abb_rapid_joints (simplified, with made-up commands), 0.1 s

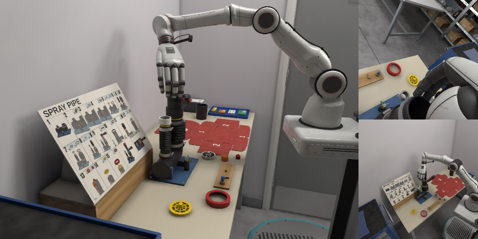R joints 4 43 56 -8 119 -154, 675 66 327, 0 -2 -100, -33 94 -1, 63, tips 22 26 177, 30 110 179, 6 110 178, -17 105 173, -39 107 155. Torso joints 568. Base. Camera 526 1194 586, 11 -94 -32, -99 -12 1
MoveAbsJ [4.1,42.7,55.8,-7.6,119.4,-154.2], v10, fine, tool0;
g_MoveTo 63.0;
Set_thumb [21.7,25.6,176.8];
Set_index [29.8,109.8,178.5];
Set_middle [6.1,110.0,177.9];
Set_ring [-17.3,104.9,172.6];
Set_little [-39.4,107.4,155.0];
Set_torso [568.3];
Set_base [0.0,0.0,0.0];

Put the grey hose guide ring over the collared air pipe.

MoveAbsJ [4.2,43.2,58.8,-5.4,115.1,-153.7], v200, fine, tool0;
g_MoveTo 48.5;
Set_thumb [21.6,36.9,175.2];
Set_index [29.9,103.1,177.2];
Set_middle [6.5,105.3,177.0];
Set_ring [-17.3,104.8,172.6];
Set_little [-39.2,107.8,155.0];
Set_base [0.0,-0.1,0.0];
